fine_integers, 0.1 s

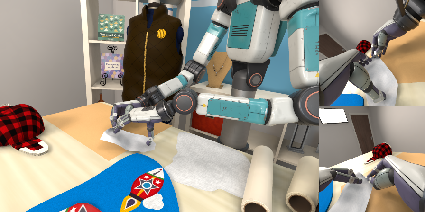R 531 100 824, 26 80 -54, 96 -17 21, 0, tips 14 46 121, 21 53 120, 3 50 124, -13 48 120, -28 50 106. L 470 151 814, 32 -12 -94, -89 30 -34, 93, tips 15 11 121, 22 -101 120, 4 -101 123, -13 -103 120, -28 -99 99. Camera 481 741 1122, -15 -93 -32, -99 14 6
53102,9984,82360,-17651,-16537,-11538,0,1439,4639,12138,2121,5272,12049,319,4973,12403,-1266,4763,11961,-2811,5016,10623,47007,15147,81363,-16924,23730,-4280,9310,1535,1140,12084,2151,-10069,11999,362,-10132,12313,-1273,-10257,11983,-2793,-9934,9933

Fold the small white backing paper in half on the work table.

53133,9986,82362,-17655,-16547,-11543,0,2332,8602,9088,1927,2905,10859,581,3390,11488,-1265,4833,11957,-2802,5051,10631,47079,15137,81007,-16882,23687,-4333,9310,1527,1871,11857,2147,-10231,11971,366,-10305,12309,-1268,-10404,11983,-2793,-9936,9984
